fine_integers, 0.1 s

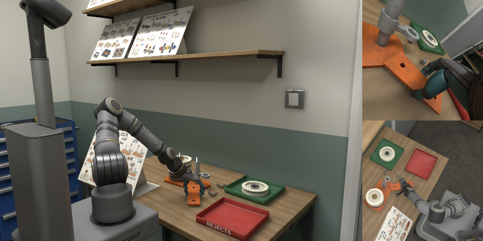R 483 13 24, 8 3 -100, 65 -76 3, 47, tips 13 10 105, 17 69 106, 3 69 105. Base. Camera -411 -765 574, 71 68 -18, 68 -73 -2
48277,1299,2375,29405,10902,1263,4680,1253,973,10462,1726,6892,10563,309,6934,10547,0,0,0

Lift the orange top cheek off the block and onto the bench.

48170,1288,1689,29454,10808,1301,3176,1370,2993,10152,1694,5646,10433,336,6189,10412,15,-7,-2
